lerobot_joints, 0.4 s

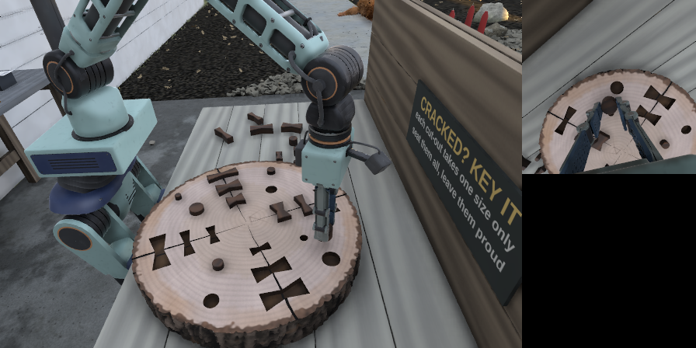R joints 23 48 -8 76 7 57 -10, 560 -277 128, -1 0 -100, -36 -93 0, 32. Torso joints 400. Base. Camera 501 -721 574, -9 80 -59, 100 5 -8
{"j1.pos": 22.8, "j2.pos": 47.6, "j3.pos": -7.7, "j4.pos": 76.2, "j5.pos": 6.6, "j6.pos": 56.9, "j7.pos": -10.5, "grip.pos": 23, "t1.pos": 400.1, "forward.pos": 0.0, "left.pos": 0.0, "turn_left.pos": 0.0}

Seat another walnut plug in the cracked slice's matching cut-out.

{"j1.pos": 25.3, "j2.pos": 52.2, "j3.pos": -7.6, "j4.pos": 70.5, "j5.pos": 6.7, "j6.pos": 57.5, "j7.pos": -12.4, "grip.pos": 16, "t1.pos": 400.2, "forward.pos": -0.1, "left.pos": 0.0, "turn_left.pos": 0.0}
